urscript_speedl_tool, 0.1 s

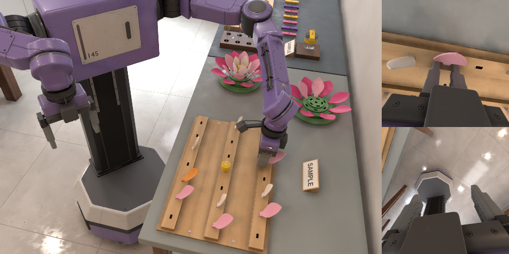R -274 606 588, 0 100 0, -86 0 -51, 94. L 224 814 686, -7 100 1, -24 0 -97, 23. Base. Camera 840, 1 70 71, 100 -1 0

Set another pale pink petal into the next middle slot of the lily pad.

speedl(in_tool([0.000, 0.000, 0.000, 0.00, 0.00, 0.00]), a=5) # right
rq_move(0) # right
speedl(in_tool([0.000, 0.000, 0.000, 0.00, 0.00, 0.00]), a=5) # left
rq_move(236) # left
set_base([0.000, 0.000, 0.00])
